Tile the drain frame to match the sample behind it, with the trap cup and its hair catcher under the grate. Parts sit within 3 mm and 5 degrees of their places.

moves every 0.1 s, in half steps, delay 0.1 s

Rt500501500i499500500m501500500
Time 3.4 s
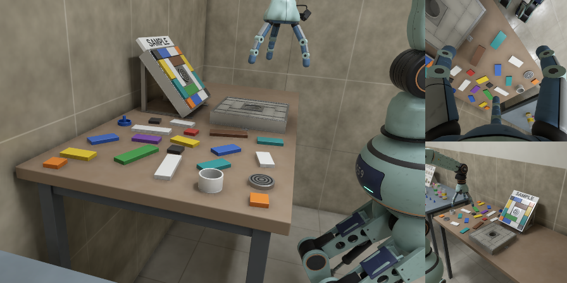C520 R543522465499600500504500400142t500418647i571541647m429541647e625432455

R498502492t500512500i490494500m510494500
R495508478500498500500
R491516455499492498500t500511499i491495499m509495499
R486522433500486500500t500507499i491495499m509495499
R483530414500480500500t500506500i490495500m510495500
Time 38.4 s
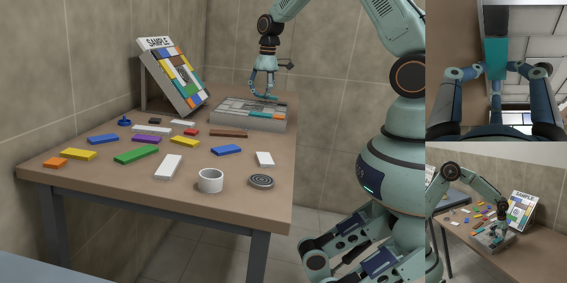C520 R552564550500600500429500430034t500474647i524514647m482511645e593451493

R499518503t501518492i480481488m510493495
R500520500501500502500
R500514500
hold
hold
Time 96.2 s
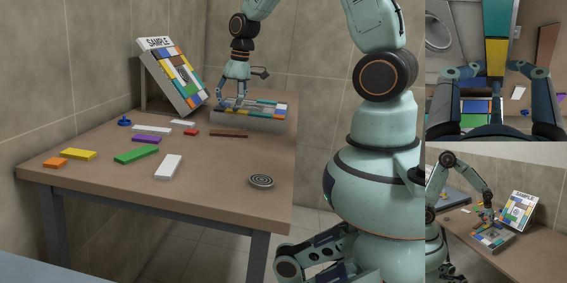C520 R519564507497600500431498428046t500469647i527516647m474515647e565443461

R415478483501506497500
R392488477500510500500m499501500
R380496476500512500500
R375500476500512500500
R377500475499512503500
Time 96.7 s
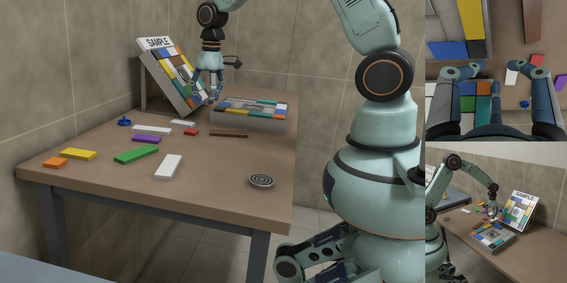C520 R496560502501600500426501433046t500469647i527516647m473515647e556448462

R376500473499514503500
R376502473499514503500
R377502475501514502500
R377504475501512502500
R377506475499512503500
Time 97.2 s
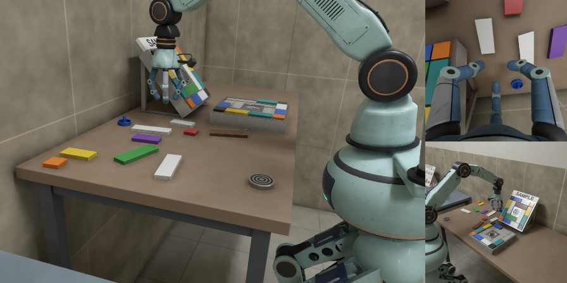C520 R463560494501600500418501443047t500469647i527516647m473516647e536465463

R385516478499510503500
R404528484501508502500
R434534489501506502500
R465536493
R487526497
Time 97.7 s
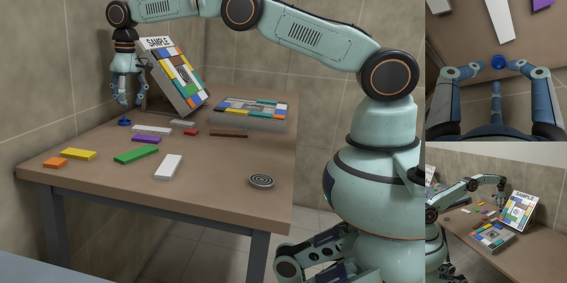C520 R435566488501600500413501451047t500469647i527516647m473516647e517500463

R496512502499500503500
hold
hold
hold
R499504503t500513500i490494500m511494500
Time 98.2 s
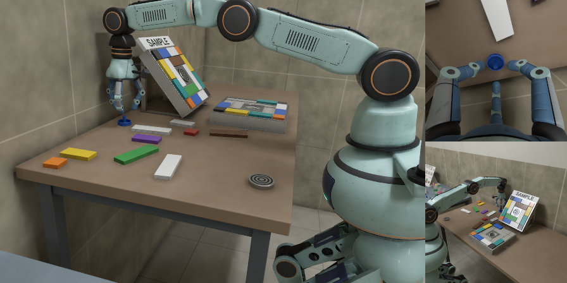C520 R434569488500600500413500451047t500469647i527516647m473516647e517500463

R498510505
R497516504t500512500i489494500m511493500
R498520501t500504498i495497498m505497498
R500528500t500509496i489494495m511493495
R500532500t500503499i497498499m504498499
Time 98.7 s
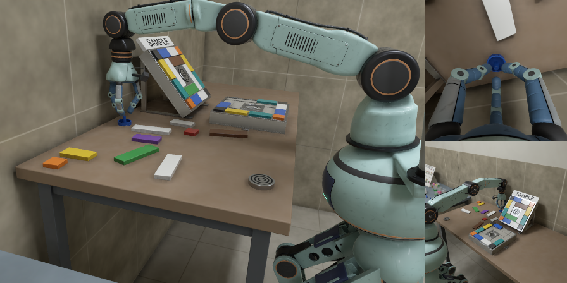C520 R434572489500600500413500451021t500482647i516510647m484509647e517503463

R500520500t500506498i493496497m508496497
R500506500t500508497i490494495m510494495
Rt500496502i503502502m496502502
Ri505503503m493504503
Rt500493503i507504504m492504504
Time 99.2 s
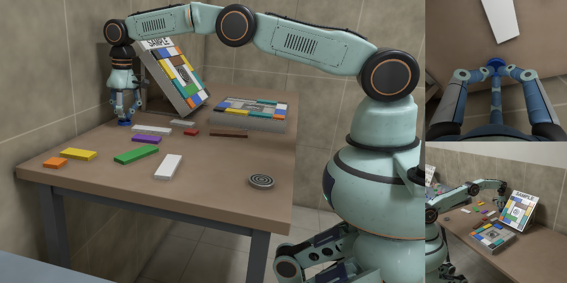C520 R434576489500600500413500451007t500488644i510506644m491505644e516504463

Rt500497501i504502502m496502502
Rt500505500i497498500m504498500
Ri495497499m506497499
Rt500506500
Rt500505500i496497500m505497500
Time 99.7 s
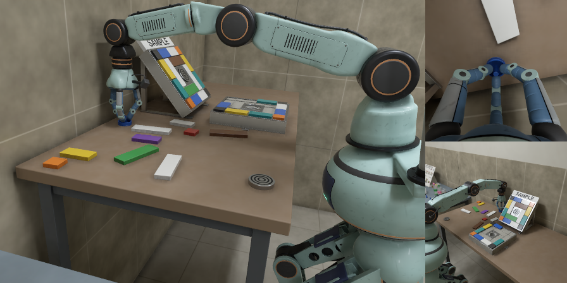C520 R434576489500600500413500451013t500486647i513508647m488507647e516504463

Rt500505500i496498500m504497500
Rt500501500i499500500m501500500
Rt500504498i496498497m504497497
Rt500505497i494497496m506497496
R500498500t500506497i493496496m507496496
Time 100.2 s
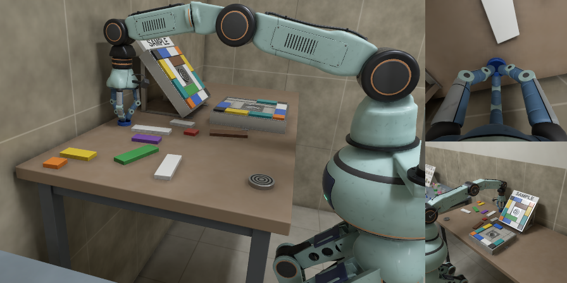C520 R434576489500600500413500451006t500490647i510506646m491506647e516504463

R500482500i494496497
R503464501
R513444500
R530430498
R558432495
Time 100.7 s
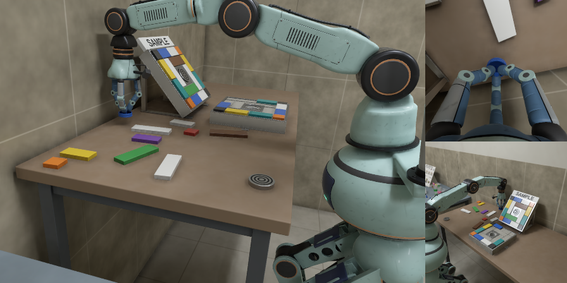C520 R437565489500600500413500451006t500490647i510506646m491506647e520493463

R584446493
R605464491
R616484490
R623494491
R623498496
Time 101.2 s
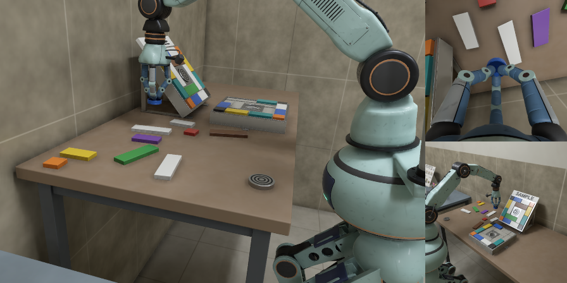C520 R465556487499600500413499451006t500490647i510506646m491506647e540459459

R623500504
R622502514
R621502526
R617500537
R610500549
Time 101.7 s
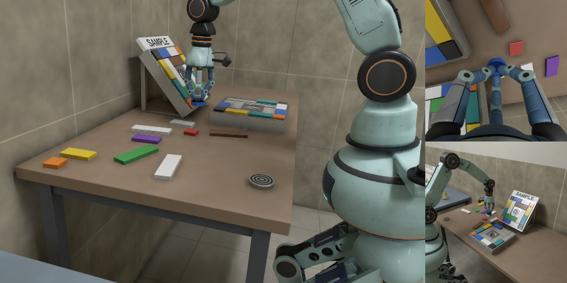C520 R495557491499600500413499451006t500490647i510506646m491506647e557446457

R606500558
R599500571
R594500578
R591502582
R587504583
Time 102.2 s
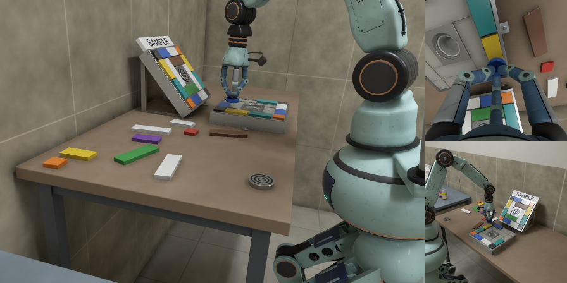C520 R522556509499600500413499451006t500490647i510506646m491506647e569440459

R579508576
R567510565
R546516546
R528520528
R514514513
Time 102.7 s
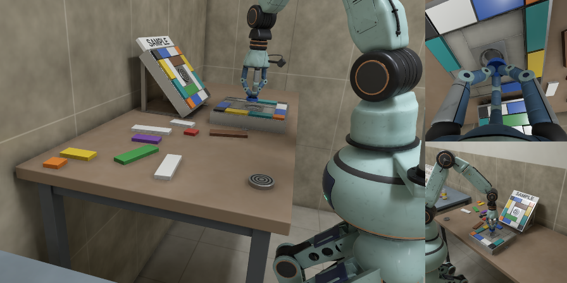C520 R540559526500600500413499451006t500490647i510506646m491506647e572441466

hold
hold
R498500501
hold
hold
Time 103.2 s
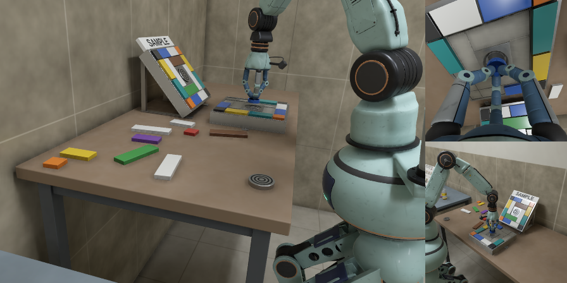C520 R541561527500600500413500451006t500490647i510506646m491506647e572442468

hold
R500512500
R499524503
R499536503
R501540502
R502538499
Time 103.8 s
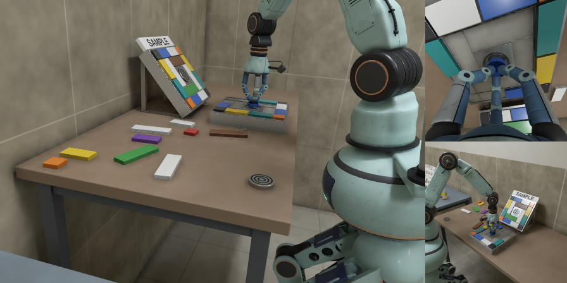C520 R541567527500600500413500451006t500490647i510506646m491506647e569445472

R502532499
R500518500
hold
hold
hold
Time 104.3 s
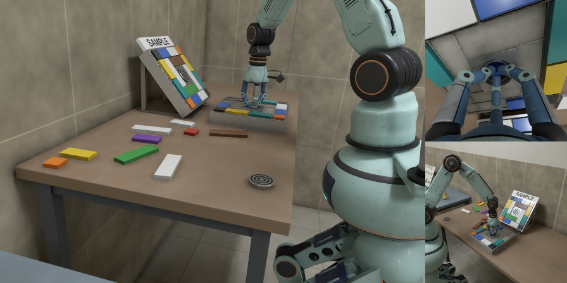C520 R541572527500600500413500451006t500490647i510506646m491506647e568446474

Rt500503499i497499499m503498499
Rt500499500i499500500m501500500
Rt500498500i502501500m498501500
Rt500497500i502501500
hold
Rm499501500
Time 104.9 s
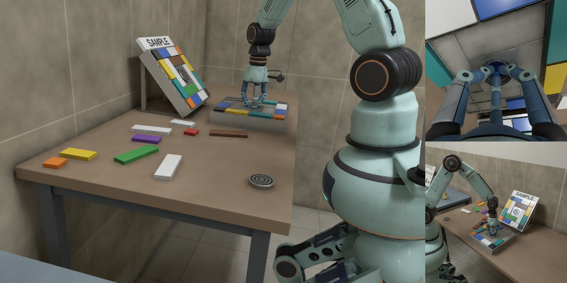C520 R541572527500600500413500451010t500488647i512507647m489506647e568446474

R500492500i500499500
R500476500
R500460487
R497450463i499500500
R494456431
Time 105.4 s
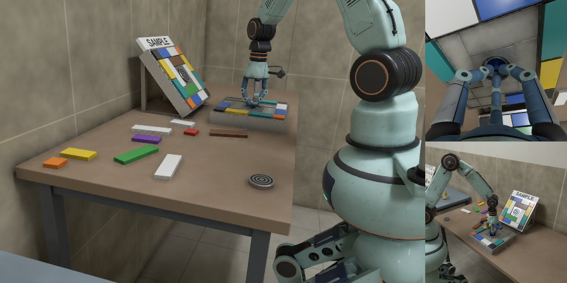C520 R541567526500600500413500451011t500487647i512506647m489507647e570444470

R491474399
R493488407
R496496453
hold
R501502502
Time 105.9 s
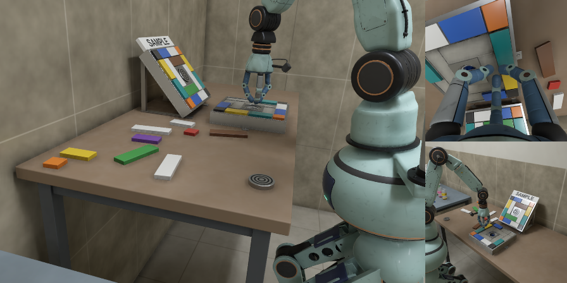C520 R539560507500600501413500451011t500486647i512507647m489507647e576437456

hold
R499500485t500489500i510506500m490505500
R497500459t500478500i520512500m480511500
R494500431i522513500m478512500
R493498407t500483499i516509500
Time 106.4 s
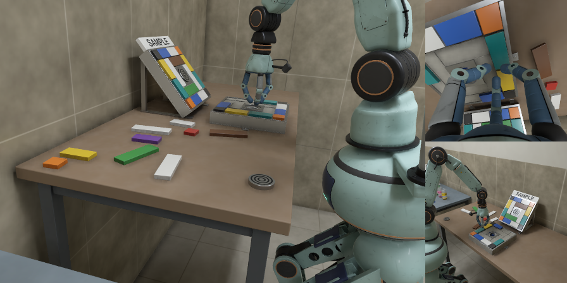C520 R539560503500600500413500451028t500477647i519511647m481511647e577436454

R491498390
R492500383
R489500382
R490500379
R491500381
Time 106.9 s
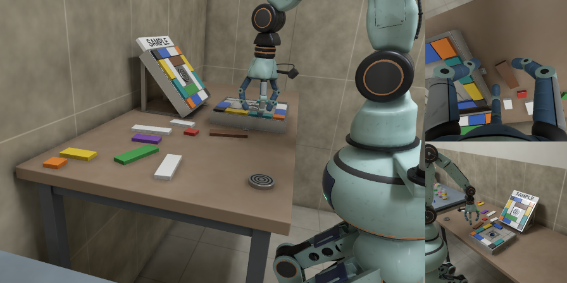C520 R537560471500600501413501451064t500460646i534520647m465520647e588432441

R490500379
R488500380
R488500380
R490500379
R490500379
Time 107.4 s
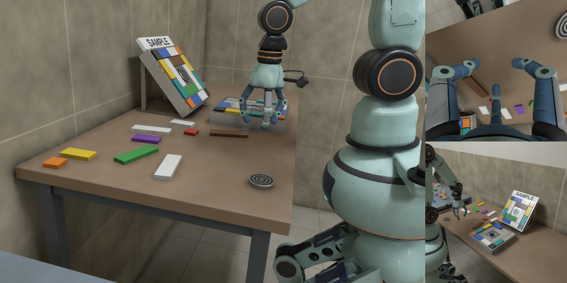C520 R534560438500600501413501451064t500460646i535520647m465520647e590432441

R488502380
R488508380
R490518388
R491530408
R493538438
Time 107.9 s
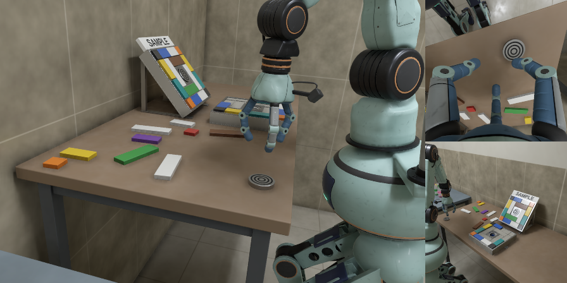C520 R532563407500600501413500451064t500460646i535520647m465520647e578434435

R496536471
R499526489
hold
R500502500
hold
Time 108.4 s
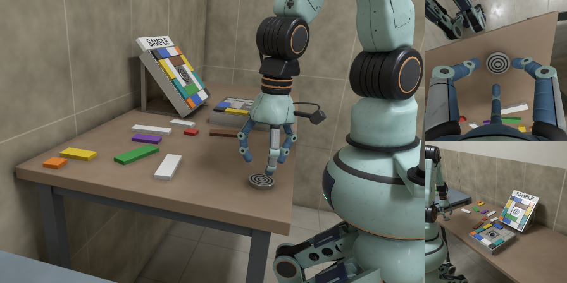C520 R532569400500600500413500451064t500460646i535520647m465520647e572436432

hold
R495526498
R491550496
R494550496
R497538499
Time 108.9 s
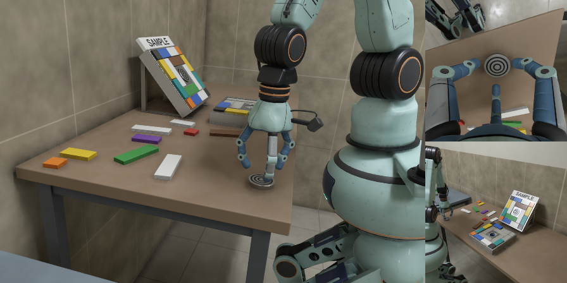C520 R531575400500600500413500451064t500460646i535520647m465520647e567439429

R500520500
hold
hold
Rt500512500i490494500m510494500
hold
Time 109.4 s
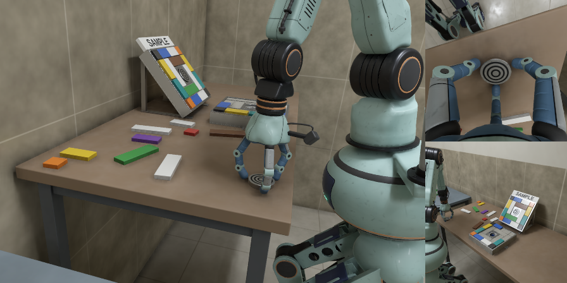C520 R530580400500600500413500451063t500460646i534520647m466520647e562441427

Rt500502500i498499500m502499500
Rt500500499i496498498m503498498
Rt500503498i493496497m507496497
hold
R502492499t500507498i491495498m509496498
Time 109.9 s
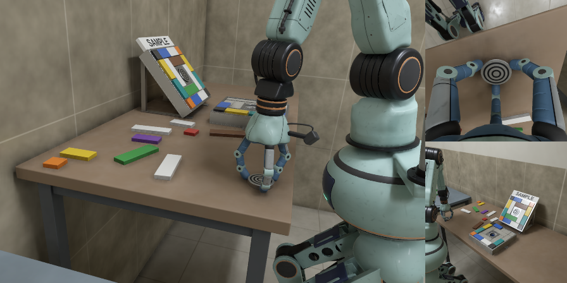C520 R530580400500600499413500451054t500465646i530517646m469517646e562441427

R501478502
R501458506
R502436517
R504428538i491494497
R507432571
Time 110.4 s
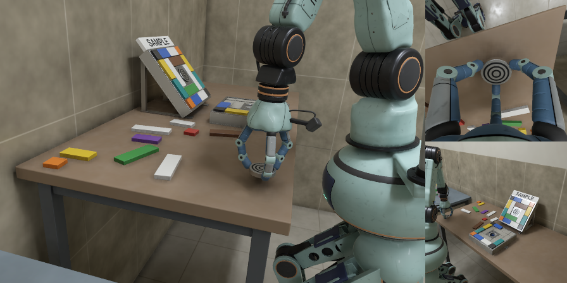C520 R531569402500600499413499451053t500466646i530517647m470517646e575435434

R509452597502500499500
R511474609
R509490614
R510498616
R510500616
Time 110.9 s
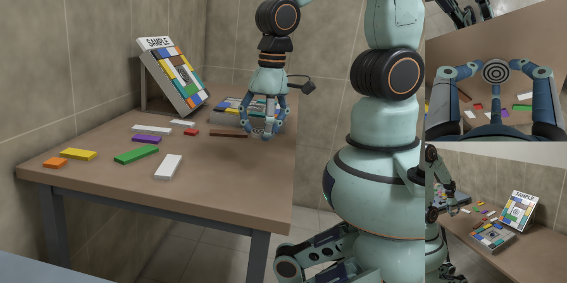C520 R533560430500600499413499451053t500466646i530517646m470517646e590432441

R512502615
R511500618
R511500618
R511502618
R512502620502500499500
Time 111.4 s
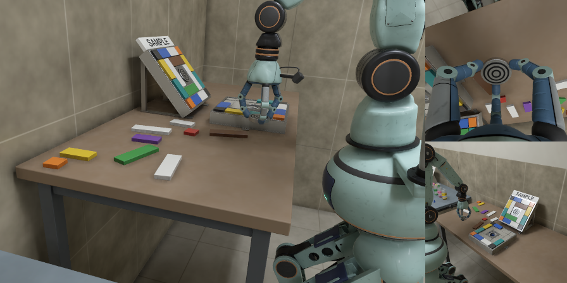C520 R535560459500600499413499451053t500466646i530517646m470517646e590432440

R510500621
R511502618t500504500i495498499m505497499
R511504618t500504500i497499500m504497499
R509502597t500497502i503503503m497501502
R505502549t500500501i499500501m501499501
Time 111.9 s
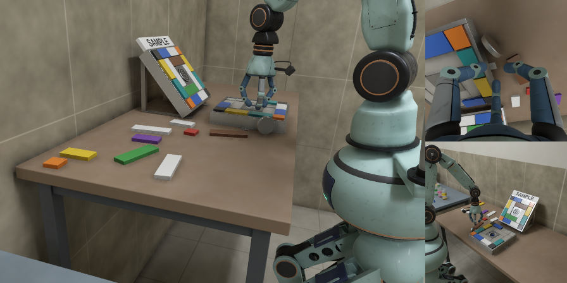C520 R538560491500600498413499451033t500474645i520512644m479512644e580435448

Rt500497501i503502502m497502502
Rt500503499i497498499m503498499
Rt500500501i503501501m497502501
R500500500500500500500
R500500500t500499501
